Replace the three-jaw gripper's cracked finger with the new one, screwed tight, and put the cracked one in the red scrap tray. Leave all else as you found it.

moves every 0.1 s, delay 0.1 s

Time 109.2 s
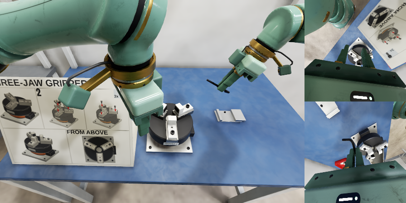C547 R554580338454589493475479405005e617524277 L491566293500600500452500588039e423529306

R445483495464505522500
R453490496468503519500
R462498498473502515500
R475508499482502510500
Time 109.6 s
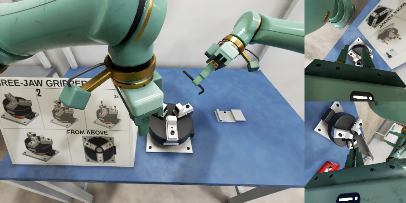C547 R532574336430558459484430430005e602531292 L491566293500600500452500588039e423529306

R487517499491501505500
R495517499
R499513499
R500508499500500500500
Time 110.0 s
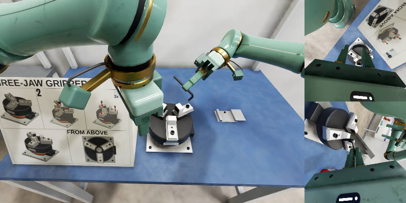C547 R526581336425547453488421440005e595539297 L491566293500600500452500588039e423529306

hold
R500501500
hold
hold
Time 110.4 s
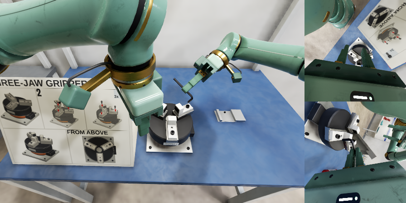C547 R526582336425547453488421440005e595541297 L491566293500600500452500588039e423529306

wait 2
R500502499500501501500
R500506499501502501500
R500507499
R500505499500501501500
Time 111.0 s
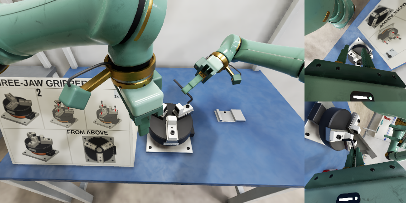C547 R526584336424547454488421440005e596542296 L491566293500600500452500588039e423529306

R499504499
R500504499500500500500
R501502499
R502501498
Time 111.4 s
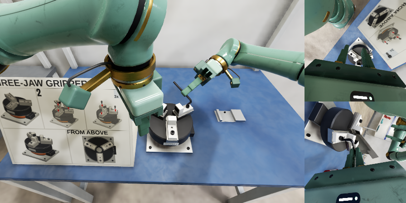C547 R526586336424546455488421440005e596543296 L491566293500600500452500588039e423529306

R502501498
R501500498
R501501498498500498500
R501502499495499495500
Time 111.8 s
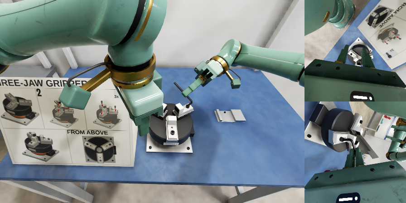C547 R527586335423546455488421440005e597543296 L491566293500600500452500588039e423529306

R499503501492499491500
R497505502490499489500
R497506502490498489500
R496506503490498489500
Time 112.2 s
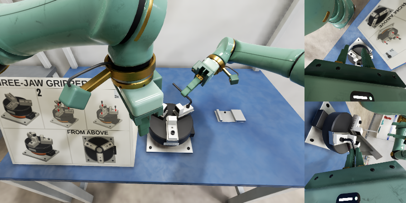C547 R526587336429548449480416449005e591542299 L491566293500600500452500588039e423529306

R496506503491502490500
R497506503493505492500
R498505503495502494500
R497503502495499495500
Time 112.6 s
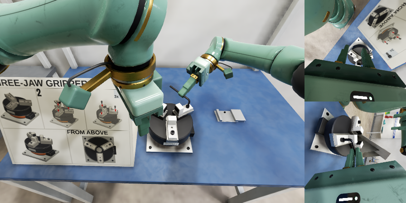C547 R525590338435550443467414462005e582543302 L491566293500600500452500588039e423529306

R498502501498498497500
hold
hold
R501501500500504500500
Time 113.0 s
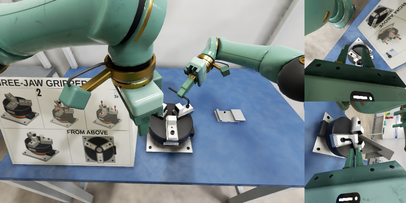C547 R524590338439550439464414465005e576544304 L491566293500600500452500588039e423529306

R502501501500507500500
R504500502499506501500
R505500503498505502500
R506500504498508502500
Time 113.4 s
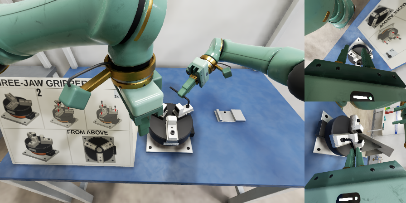C547 R525591339434549443462413469005e581544303 L491566293500600500452500588039e423529306

R507500504500511502500
R509500505500513501500
R511499505500513500500e528496489
R512499505500513499500e527494488
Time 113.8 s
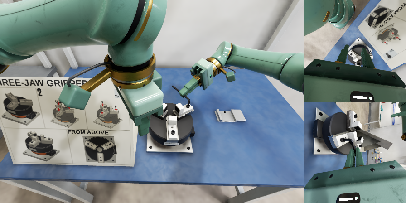C547 R526591340424545454461411477005e590545300 L491566293500600500452500588039e423529306

R513499504500513499500e526496487
R514499504500513499500e525497485
R515499503499513499500e523497486
R516499503499513499500
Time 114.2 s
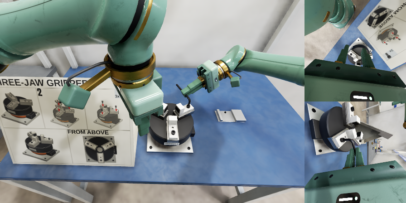C547 R528590341416545470457411484005e602544293 L491566293500600500452500588039e424529306

R517499502499512499500
R516499501499507500500
hold
hold
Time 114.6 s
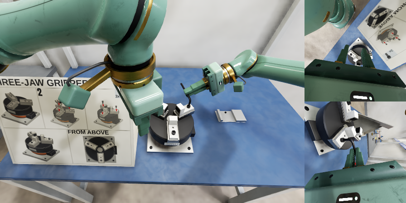C547 R530590341412545484456411492005e610543288 L491566293500600500452500588039e424529306

hold
hold
R505500500
R500500499500498499500
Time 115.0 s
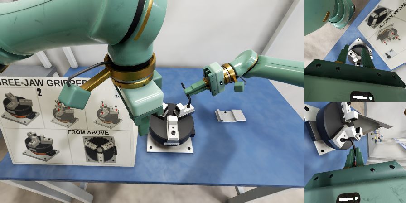C547 R530590341412545484456410492005e610543288 L491566293500600500452500588039e424529306

R498500499500496500500
R498500499499494500500
R498499499500495500500
R499499499501497500500
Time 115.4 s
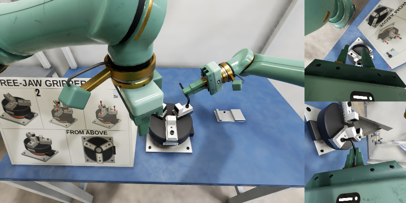C547 R529590341413545479457410490005e606544290 L491566293500600500452500588039e423529306

R499497499
R499494499
R499491499
R499489499
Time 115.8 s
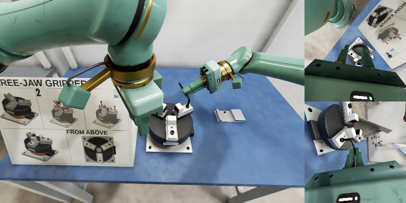C547 R528589341414545477457411488005e605543291 L491566293500600500452500588039e423529306

R501482499
R503476499502499499500
R509480499509497496500
R518489499517496492500
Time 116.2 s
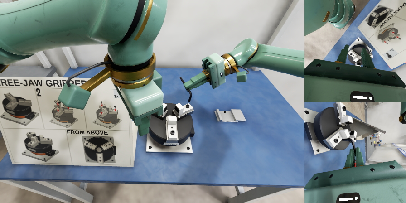C547 R529581341414546477456411487005e606539290 L491566293500600500452500588039e423529306

R528499498526493487500
R536507498532490483500e520479480
R539511499534488481500e520481478
R540512500533486479500e519482476
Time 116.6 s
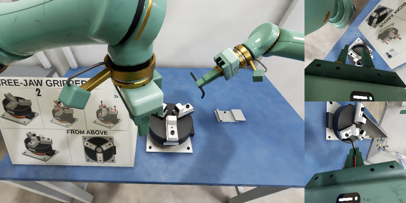C547 R540580341427567490445432452005e614531283 L491566293500600500452500588039e423529306

R541513500532484477500e517486477
R542515500530483475500
R542521500528483473500
R542526501526482472500
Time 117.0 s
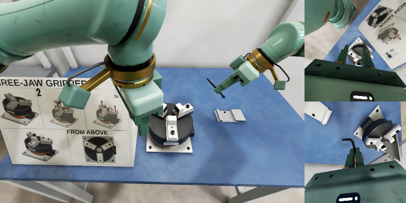C547 R559586341454588514446485417005e622525272 L491566293500600500452500588039e423529306

R540533501523482472500
R537539500520484473500e510517489 Le500500500
R533542500516487475500e508524492
R529543500513489478500
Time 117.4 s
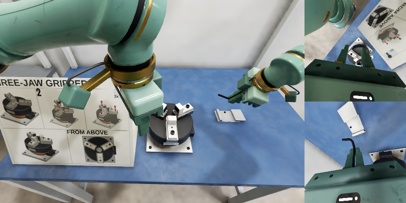C547 R576601341485591538476534409005e627528265 L491566293500600500452500588039e423529306

R520538500509492484500
R511531500505496491500
R505523499502499496500e498514504
R502515499e499512502
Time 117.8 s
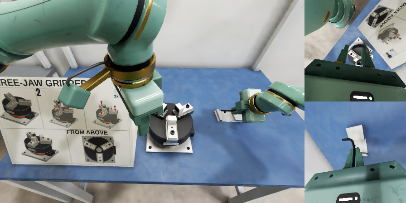C547 R586617341502587550498550413005e628536265 L491566293500600500452500588039e423529306

R501508499e500507500
R500504499
hold
hold
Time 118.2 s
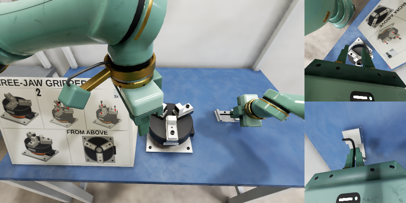C547 R586622340502586550499550414005e628539265 L491566293500600500452500588039e423529306

hold
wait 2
R500503500500500499500
R500507500
R500508500
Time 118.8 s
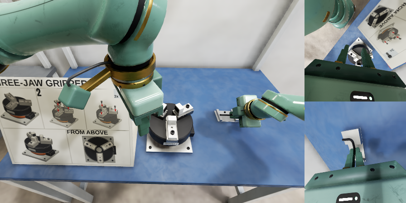C547 R586623341503587550499550413005e627540266 L491566293500600500452500588039e423529306

R500506499
R500503499
hold
hold
R500500500500500500515
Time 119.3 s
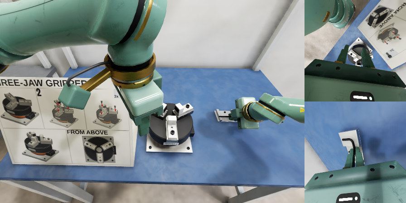C547 R586625341503586550499550413005e627541267 L491566293500600500452500588039e423529306

R500500500501500500506
hold
hold
R499499499
